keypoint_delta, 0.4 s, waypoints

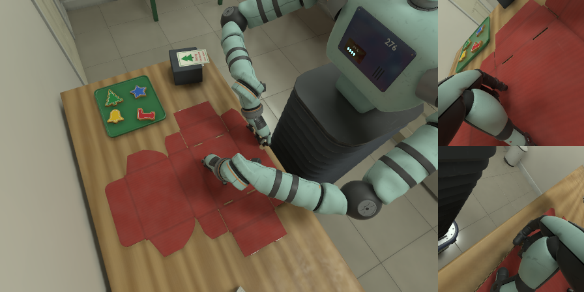R 162 729 439, -8 99 11, 60 13 -79, 25, tips 13 13 90, 13 65 91, 6 36 63. L 20 750 320, 0 100 -2, 70 -1 -71, 62, tips 11 10 103, 12 -92 102, 5 -36 62. Base. Camera 759, 4 87 48, 100 -5 0

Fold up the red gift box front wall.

R485486494500499504503500495t500500500i496502500m500500500 L501513498491501513512500492t510491502i503500499m500500500 B500500500
